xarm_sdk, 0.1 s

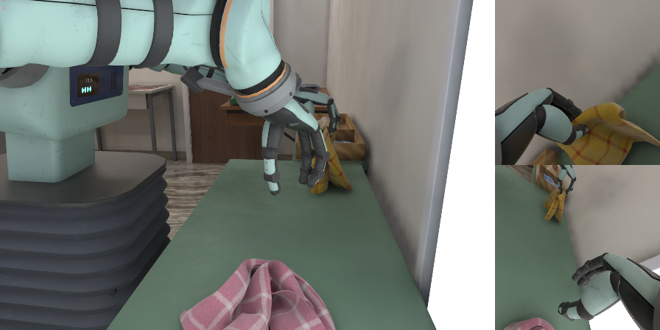R 474 -226 142, -1 0 -100, 70 71 -1, 39, tips 13 14 105, 18 65 105, 4 65 105. L 531 163 121, 24 1 -97, -97 -4 -24, 1, tips 12 -35 103, 18 -48 105, 3 -49 104. Base. Camera 489 -668 297, -15 95 -29, 99 15 -1
right.set_servo_cartesian([474.0, -225.9, 142.2, -179.7, -0.2, 135.6])
right.set_gripper_position(407)
right.move_thumb(12.5, 13.7, 104.6)
right.move_index(17.8, 64.9, 105.5)
right.move_middle(3.6, 64.8, 105.2)
left.set_servo_cartesian([530.6, 163.2, 121.0, -165.8, -0.3, -87.5])
left.set_gripper_position(9)
left.move_thumb(12.3, -34.7, 103.0)
left.move_index(18.0, -47.8, 104.9)
left.move_middle(3.4, -48.6, 104.4)
base.move(0.0, 0.0, 0.0)

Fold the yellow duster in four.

right.set_servo_cartesian([473.7, -226.0, 142.2, -179.7, -0.2, 135.6])
right.move_thumb(12.3, 13.1, 104.6)
right.move_index(17.8, 64.7, 105.5)
right.move_middle(3.6, 65.6, 105.2)
left.set_servo_cartesian([514.0, 163.0, 110.9, -163.3, 0.1, -87.6])
left.set_gripper_position(0)
left.move_thumb(13.9, -42.1, 100.4)
left.move_index(17.3, -41.8, 102.4)
left.move_middle(3.5, -46.1, 103.3)
base.move(0.0, -0.1, 0.0)
